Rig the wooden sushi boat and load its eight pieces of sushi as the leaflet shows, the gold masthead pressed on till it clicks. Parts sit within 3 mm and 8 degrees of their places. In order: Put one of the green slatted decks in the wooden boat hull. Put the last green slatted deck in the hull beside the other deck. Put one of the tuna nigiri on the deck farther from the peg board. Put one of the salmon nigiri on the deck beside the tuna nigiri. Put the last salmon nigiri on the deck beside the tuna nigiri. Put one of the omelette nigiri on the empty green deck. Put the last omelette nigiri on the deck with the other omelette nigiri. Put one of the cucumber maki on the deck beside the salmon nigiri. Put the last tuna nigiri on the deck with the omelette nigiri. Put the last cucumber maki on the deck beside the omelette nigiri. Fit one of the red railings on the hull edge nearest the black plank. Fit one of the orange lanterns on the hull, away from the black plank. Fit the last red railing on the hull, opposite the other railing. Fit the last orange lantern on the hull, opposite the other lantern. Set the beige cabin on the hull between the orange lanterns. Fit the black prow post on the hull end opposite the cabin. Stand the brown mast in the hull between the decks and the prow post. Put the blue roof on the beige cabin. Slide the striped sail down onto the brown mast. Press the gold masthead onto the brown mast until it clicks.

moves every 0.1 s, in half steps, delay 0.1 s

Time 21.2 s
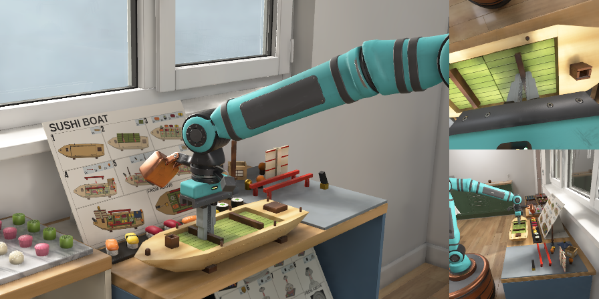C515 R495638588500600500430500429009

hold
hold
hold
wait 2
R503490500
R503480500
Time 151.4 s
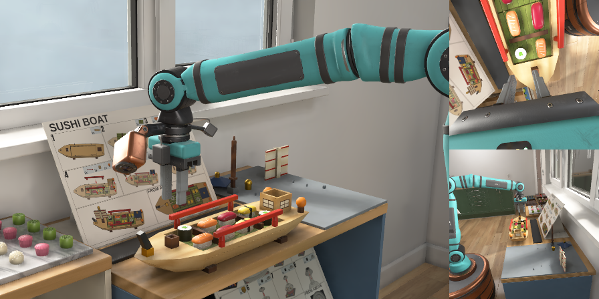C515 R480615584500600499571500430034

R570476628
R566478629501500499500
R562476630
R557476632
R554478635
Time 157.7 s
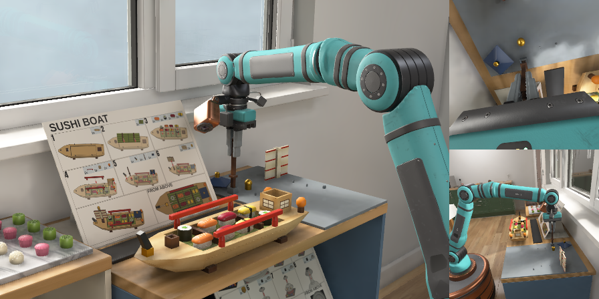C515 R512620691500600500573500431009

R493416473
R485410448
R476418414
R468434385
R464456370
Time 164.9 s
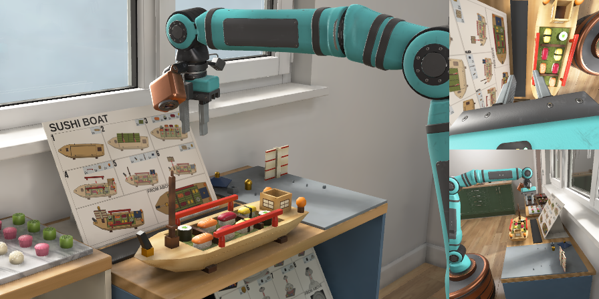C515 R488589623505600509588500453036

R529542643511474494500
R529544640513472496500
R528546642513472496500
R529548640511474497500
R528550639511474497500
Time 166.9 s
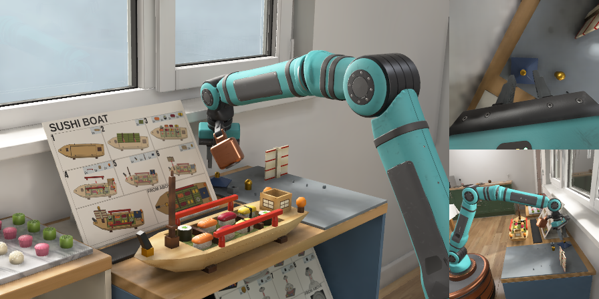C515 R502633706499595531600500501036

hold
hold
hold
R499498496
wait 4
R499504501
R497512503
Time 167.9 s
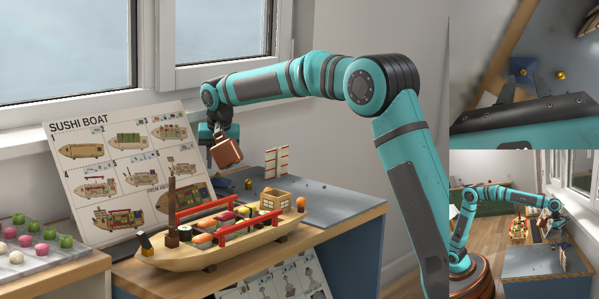C515 R501633706499595531600500501036

R496524507
R497530508
R500528508
R501522507
hold
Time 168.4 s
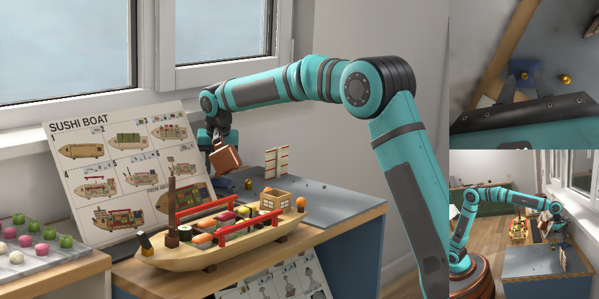C515 R501638708499595531600500501036

hold
hold
hold
R501498499500500500493
hold
R501498499500500500493
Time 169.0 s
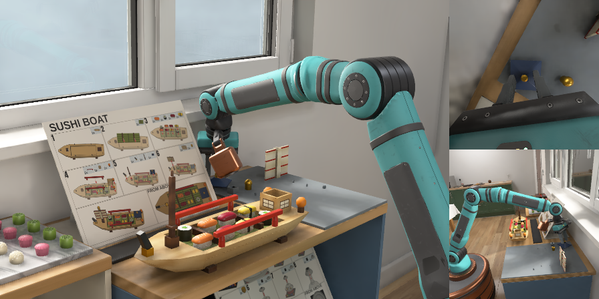C515 R501639708499595531600500501029

hold
R500498497500500500493
hold
R500496497500498500494
hold
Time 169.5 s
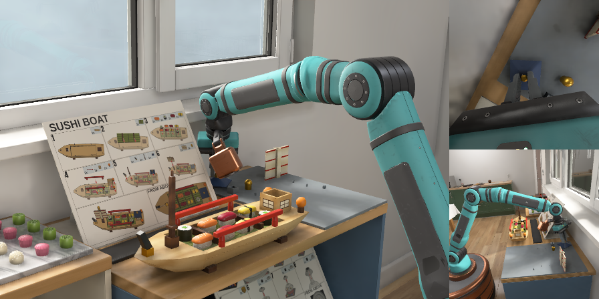C515 R501640708499595531600500501015

R501494499
R501482499
R503464494500502500495
R509442480500504500504
R517424460500508500500
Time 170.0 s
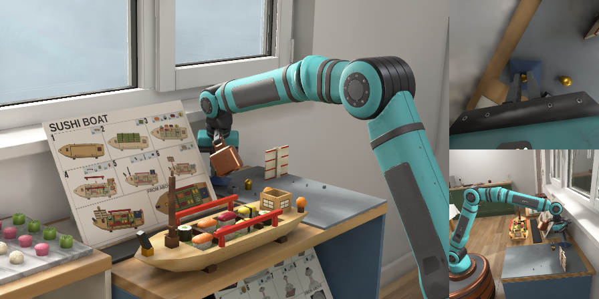C515 R501638708499595531600500502013

R530418434501512499500
R540418410501518499500
R549430390500524500500
R554442379500526500500
R559454372500528500500
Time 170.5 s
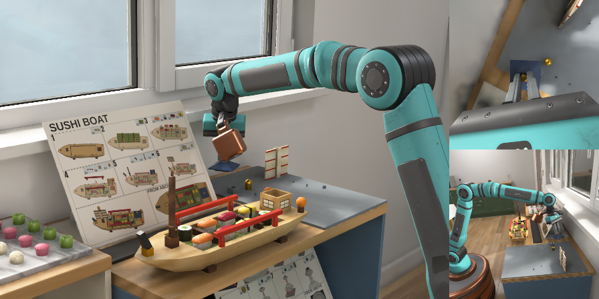C515 R506623695502595531600500492013

R559462369500528500500
R559468366500528500500
R562472366497528500500
R560474365497528500500
R560476365497528500500
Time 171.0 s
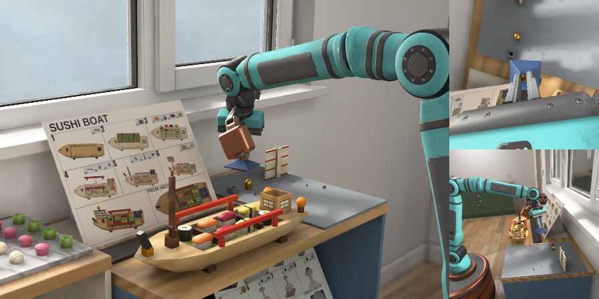C515 R518616670508595531596500473013

R560476365500528500500
R562480366500528500500
R559488369500524500500
R556500377497520500500
R543516404
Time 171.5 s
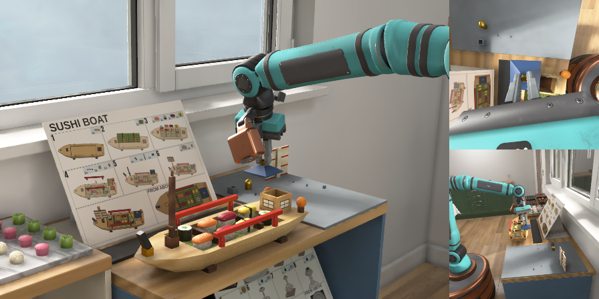C515 R530612643514595529590501456013

R530524437
R514522466
hold
hold
hold
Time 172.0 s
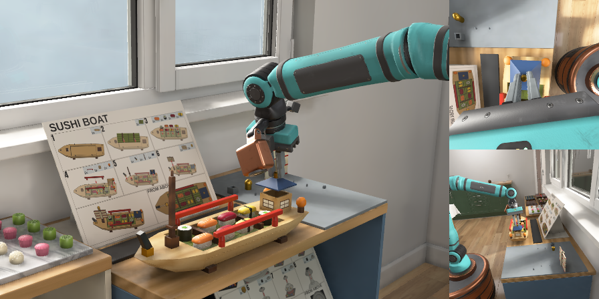C515 R536616631515595527587500451013

R501498499
hold
hold
hold
R503498500
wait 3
R501502499
R499508499
R499516499
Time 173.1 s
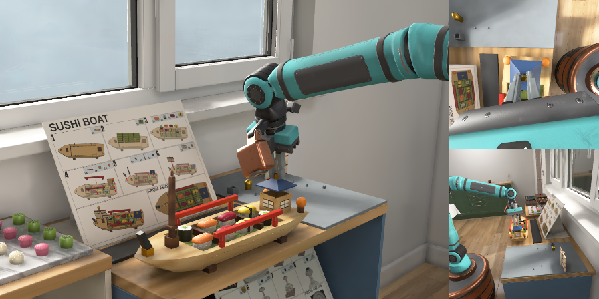C515 R536616630515595527587500451013

R500520497
R501518499
R501514499
R501508499
hold
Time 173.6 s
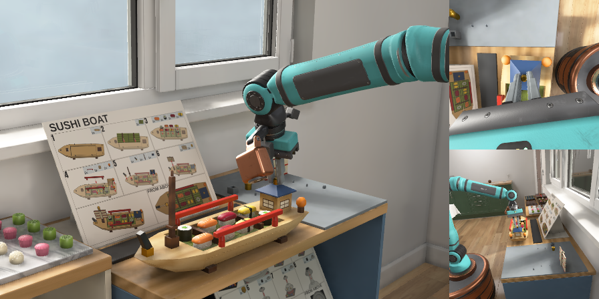C515 R536620630515595527587500451013

hold
hold
R501498499500500500527
hold
hold
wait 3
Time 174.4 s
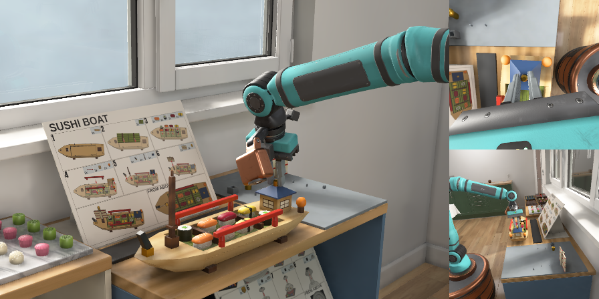C515 R536620630515595527587500451027

hold
hold
R500490497
R499476493
R499464504
R500460525
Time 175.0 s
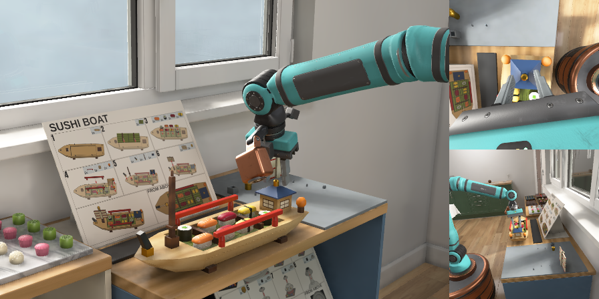C515 R536619630515595527587500451040

R505468562499504501500
R508482599496506504500
R513494625491508506500
R516502639490510507500
R518504643489510508500
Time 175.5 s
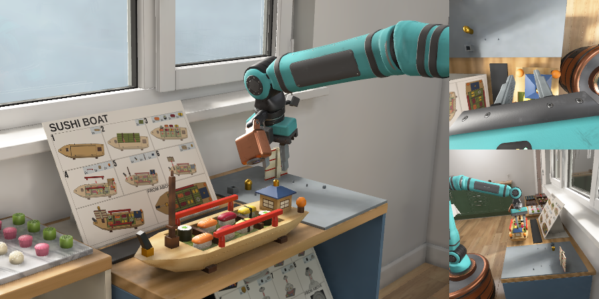C515 R536614646514596523586500448040

R519504644489510508500
R518504643489510508500
R516504644489512508500
R516504644489512508500
R516506644489512508500
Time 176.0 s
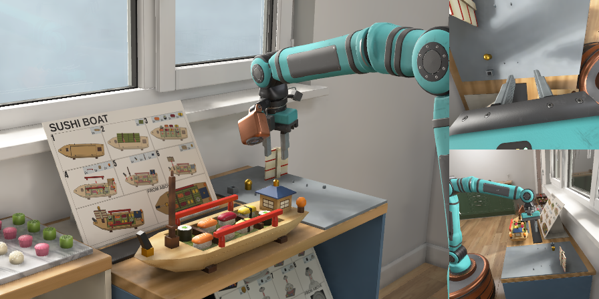C515 R539615675510599513581500442040

R518506643489512508500
R518506643490512510500
R516504644491512508500
R516504644491512508500
R515506643491510508500
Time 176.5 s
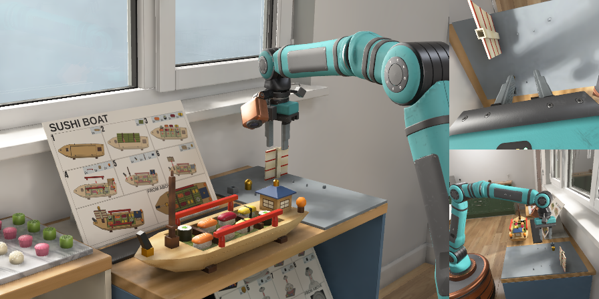C515 R542617704504600504576500435040

R515510640493508507500
R514516619
R511524588
R507522552501502501500
hold
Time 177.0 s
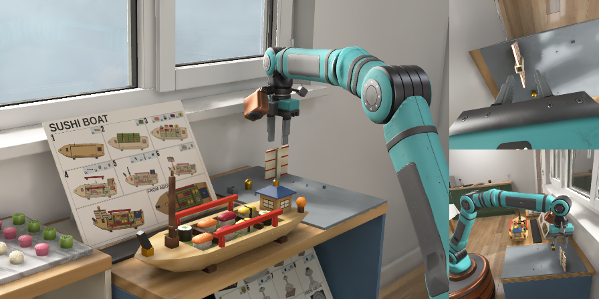C515 R545620728500600500573499432040

hold
R499500501500500500500
hold
hold
hold
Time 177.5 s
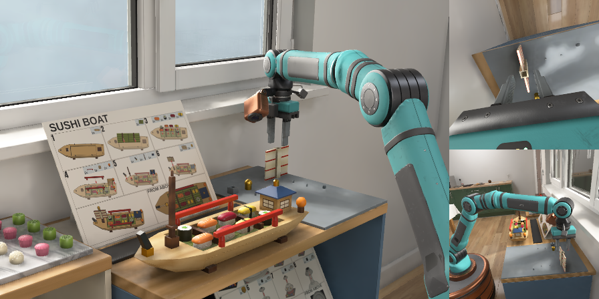C515 R545622731500600500573500432040

R500508497
R500520497
R500536497
R500546497
R500542497
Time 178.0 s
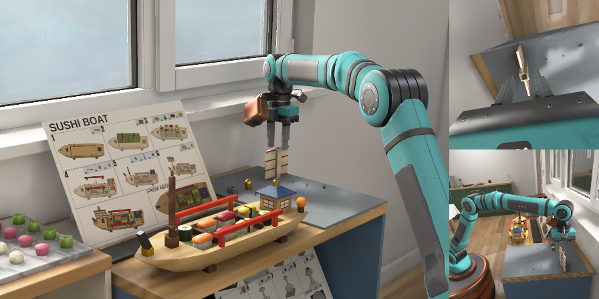C515 R545626731500600500573500432040

R500534497
R500520497
hold
hold
hold
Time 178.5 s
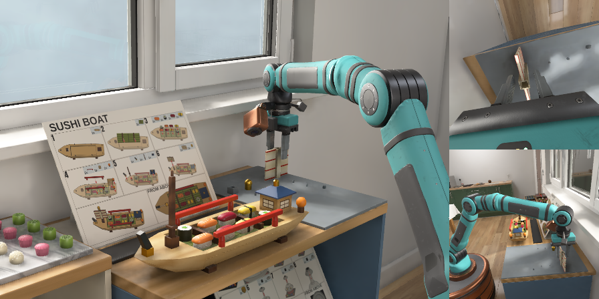C515 R545632731500600500573500432040

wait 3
R499496496
hold
hold
R500496497500500500495
hold
R499496499500500500495
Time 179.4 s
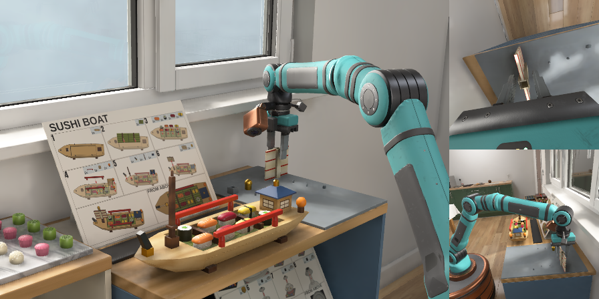C515 R545632730500600500573500432035

hold
R499496499500500500495
R500496497
R500496497500500500495
hold
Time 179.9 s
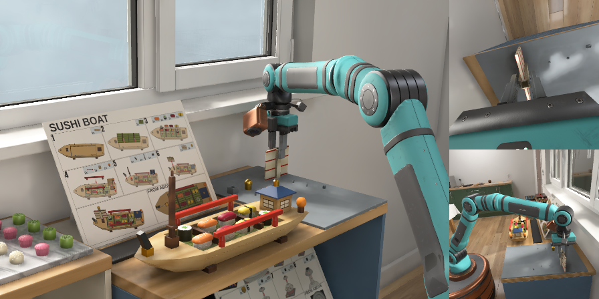C515 R544632730500600500573500432020

R500496497500500500495
hold
R500496497500500500495
hold
R500490497
R500476497
R500456497
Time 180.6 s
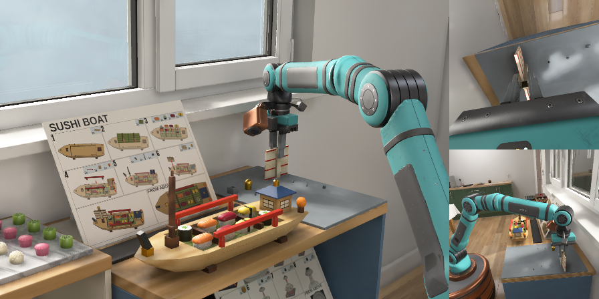C515 R545631730500600499573500432017

R500432497
R497410489
R493388476
R486380452
R479382428
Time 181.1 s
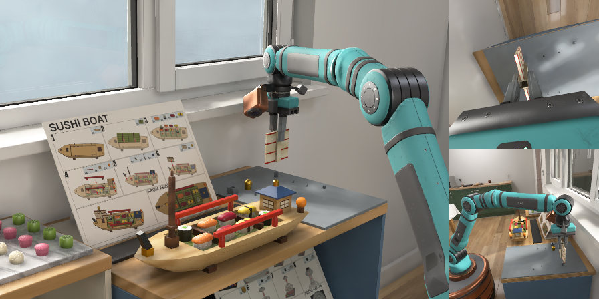C515 R544616729500600499573500432017

R472398404
R468414385
R465430374
R463442368500502500500
R461452364
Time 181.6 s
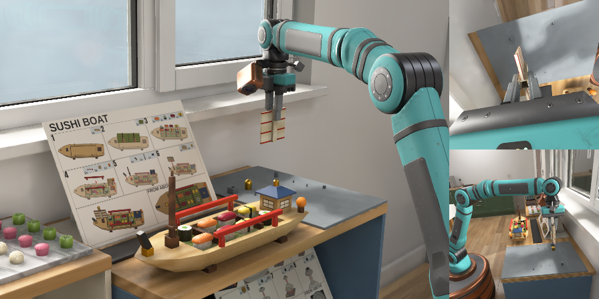C515 R538598709500600500573500432017

R461460361
R460466360
R458468358
R457470360
R454470360
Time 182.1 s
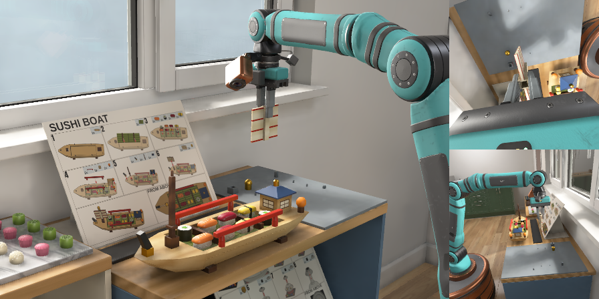C515 R531591682500600500573500431017

R453470361
R451470363
R450472364
R447470364
R446470365
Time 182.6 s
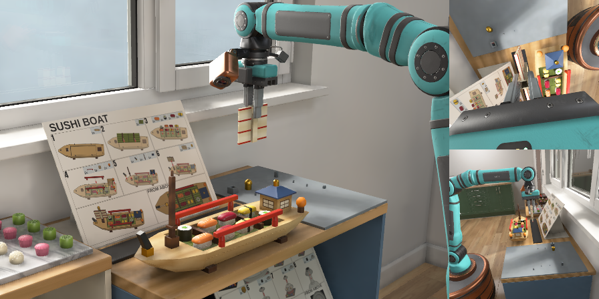C515 R521586654500600500572500431017

R444470367499502501500
R441470367
R440470368
R438468370
R438468370
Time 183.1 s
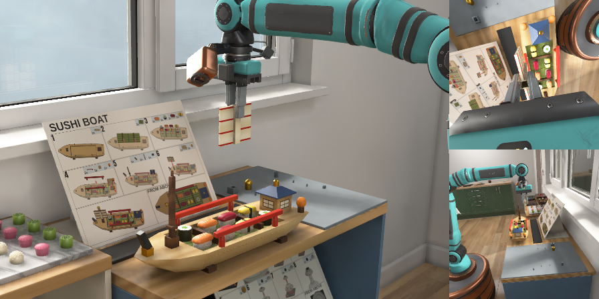C515 R509580628500600500572500430017

R436468370
R433470372
R431470374
R430470375
R429472374
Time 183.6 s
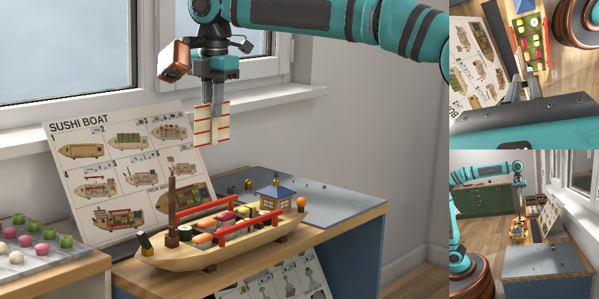C515 R496574602500600500572500430017

R429476374
R429488377
R430506381
R443524402500502500500
R461536432
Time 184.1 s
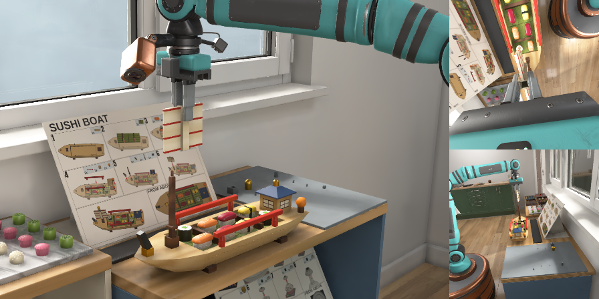C515 R482572578500600500572500430017

R480532463
R493520484
hold
hold
hold
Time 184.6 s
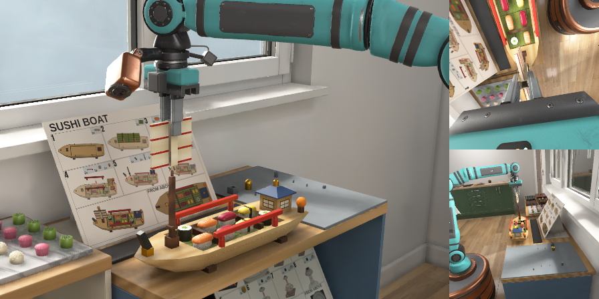C515 R478578571501600500571500430017

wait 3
R504498501
hold
hold
R506496500
hold
hold
R501502501499496499500
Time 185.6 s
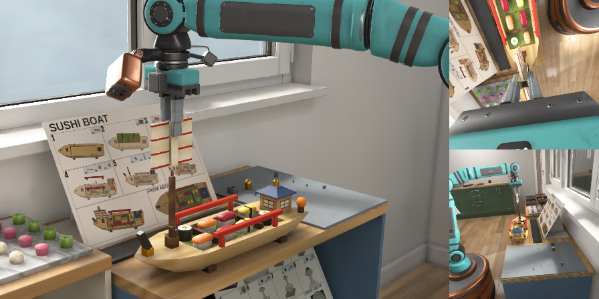C515 R478578572500600500571500430017

R499508504499494499500
R499514504500494497500
R500518503
R503524500
R503528500
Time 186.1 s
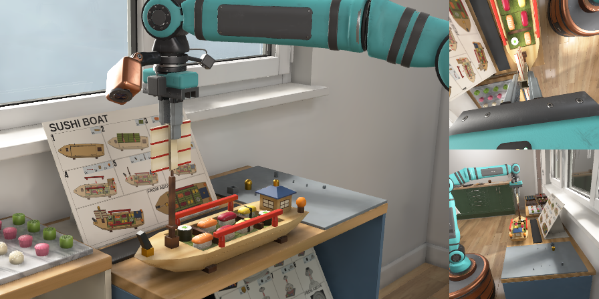C515 R478580572502600500573499432017

R504538499
R504548499
R504566499
R501594501
R501610501
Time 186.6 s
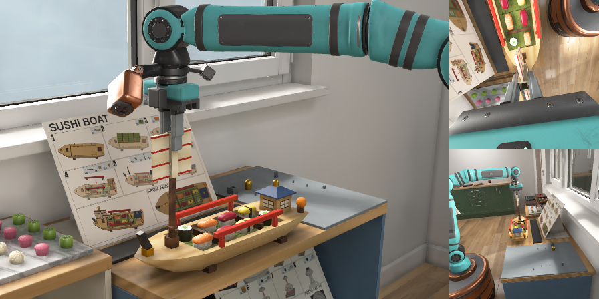C515 R478586572502600500573499432018

R501614501
R503598500
R501580499
R501582501
R499500501500500500500
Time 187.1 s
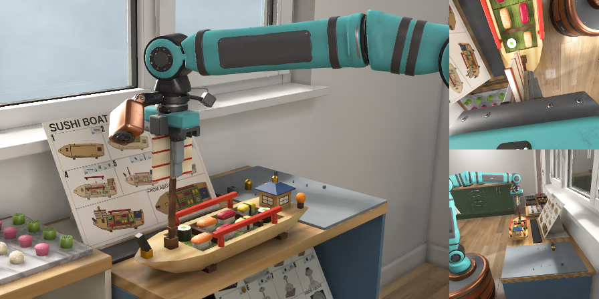C515 R479598571501600499573499432017

R497500503
R499496504
hold
hold
R503506497
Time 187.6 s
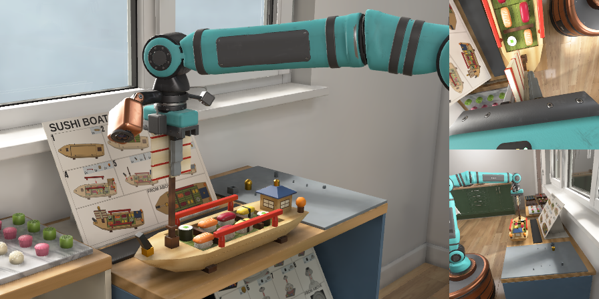C515 R478598572501600499573498432017

R503504497
R503502500
R503500500
R503498500
R503496500
R504492499
R504480499
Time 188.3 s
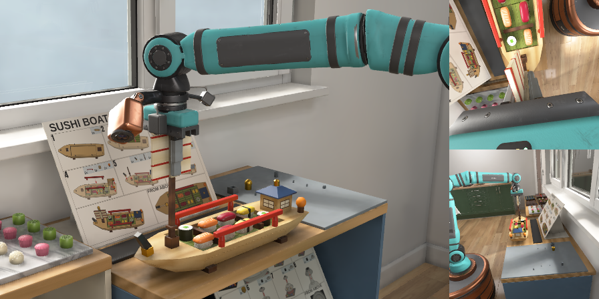C515 R478598572501600499573499432017

R504466499
R501452501
R499450507
R486472525
R471504545
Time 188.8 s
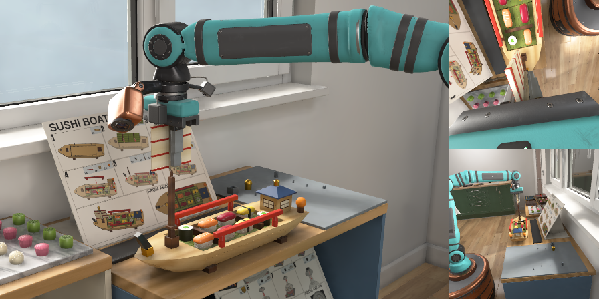C515 R478592572501600499573499432017

R456542566
R447568580
R444584583
R447596583
R452608573503500500500
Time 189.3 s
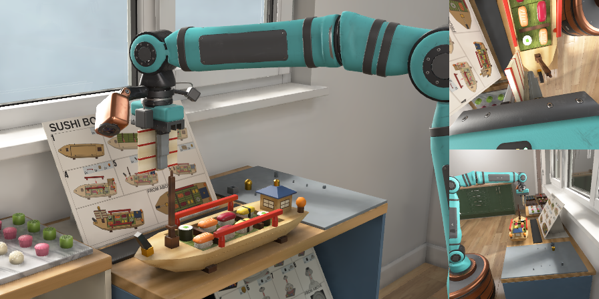C515 R469599584501600499573498432017

R460618562
R469626551
R477630539
R484632527
R490626518
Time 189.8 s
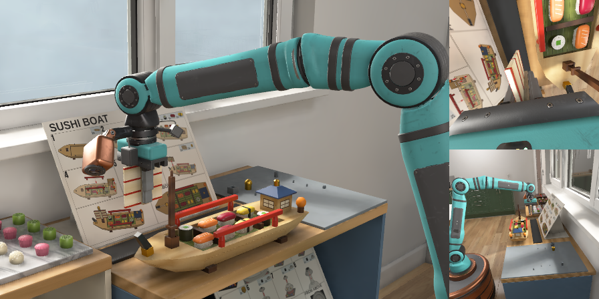C515 R461623596502600500573499432017

R496604510
R499574504
R501546501
R503526500
R503514500
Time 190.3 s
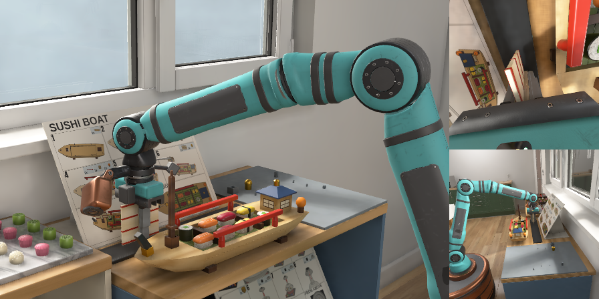C515 R459643599501600500573499432017

R503508500
hold
hold
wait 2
R503498500500500500514
hold
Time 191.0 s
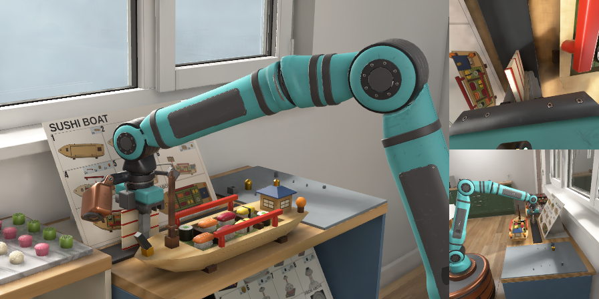C515 R459646599501600500573499432017

hold
hold
R501496499
R501482499
R501460499
R500422500
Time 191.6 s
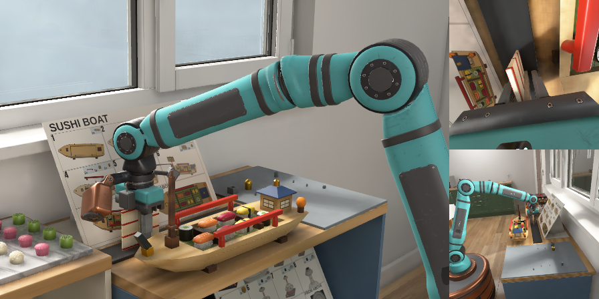C515 R459645599501600500573499432031

R500390500
R500368500
R501358499
R501352499
R501350499
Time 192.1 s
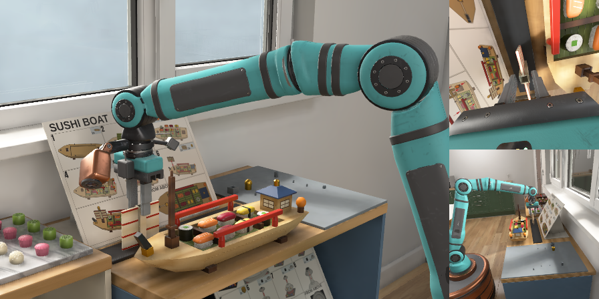C515 R459626599501600500573499432031

R501352499
R507360501
R530376507
R558402519
R592440530
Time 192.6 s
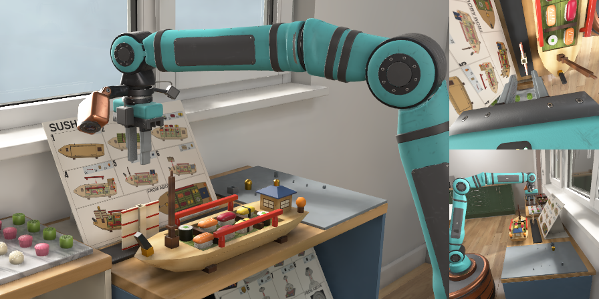C515 R459598599501600500573499432031

R617478539
R628514542500502500500
R631536542
R627556540
R621568540
